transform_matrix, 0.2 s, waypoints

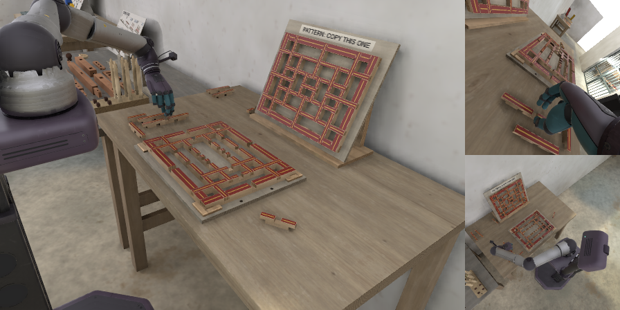R 480 332 869, -1 -4 -100, 0 -100 4, 22, tips 15 28 125, 24 65 126, 6 65 125, -10 40 66, -22 39 60. Base. Camera -10 -769 1377, 51 70 -50, 82 -57 3
matrix: 1.000 0.001 -0.005 0.480 0.001 -0.999 -0.044 0.332 -0.005 0.044 -0.999 0.869; gripper: 0.022; thumb: 0.015 0.028 0.125; index: 0.024 0.065 0.126; middle: 0.006 0.065 0.125; ring: -0.010 0.040 0.066; little: -0.022 0.039 0.060
base: 0.000 0.000 0.000

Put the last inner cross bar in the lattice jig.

matrix: 1.000 0.001 -0.006 0.479 0.001 -0.999 -0.043 0.332 -0.006 0.043 -0.999 0.860; gripper: 0.023; ring: -0.010 0.040 0.065; little: -0.021 0.039 0.059
